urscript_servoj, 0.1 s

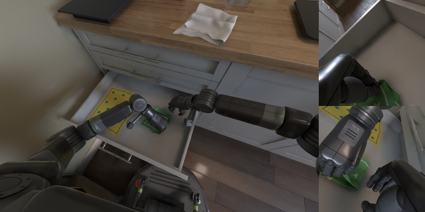R joints 82 27 -95 98 59 -41 10, 482 32 572, 0 0 -100, 36 93 0, 26, tips 15 26 124, 21 67 125, 4 67 125, -12 68 121, -28 70 109. L joints 39 37 -49 100 74 -71 -67, 393 110 500, 0 0 -100, 26 97 0, 0, tips 15 -42 125, 20 -50 125, 3 -50 127, -13 -47 122, -27 -49 110. Torso joints 110. Base. Head 14 46. Camera 210 20 1154, 44 17 -88, 23 -97 -7
servoj([1.4238, 0.4640, -1.6588, 1.7164, 1.0221, -0.7138, 0.1780]) # right
rq_move(185) # right
set_thumb([0.015, 0.026, 0.124]) # right
set_index([0.021, 0.067, 0.125]) # right
set_middle([0.004, 0.067, 0.125]) # right
set_ring([-0.012, 0.068, 0.121]) # right
set_little([-0.028, 0.070, 0.109]) # right
servoj([0.6812, 0.6423, -0.8523, 1.7399, 1.2999, -1.2408, -1.1754]) # left
rq_move(255) # left
set_thumb([0.015, -0.042, 0.125]) # left
set_index([0.020, -0.050, 0.125]) # left
set_middle([0.003, -0.050, 0.127]) # left
set_ring([-0.013, -0.047, 0.122]) # left
set_little([-0.027, -0.049, 0.110]) # left
set_torso([0.110])
set_base([0.000, 0.000, 0.0000])
set_head([0.2445, 0.8039])

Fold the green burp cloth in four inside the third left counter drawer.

rq_move(184) # right
set_index([0.021, 0.068, 0.125]) # right
set_ring([-0.013, 0.067, 0.122]) # right
set_little([-0.028, 0.070, 0.110]) # right
servoj([0.6856, 0.6411, -0.8524, 1.7527, 1.2970, -1.2471, -1.1600]) # left
set_thumb([0.017, -0.063, 0.118]) # left
set_index([0.019, -0.038, 0.121]) # left
set_middle([0.004, -0.042, 0.123]) # left
set_little([-0.028, -0.050, 0.109]) # left
set_base([0.000, 0.000, 0.0003])
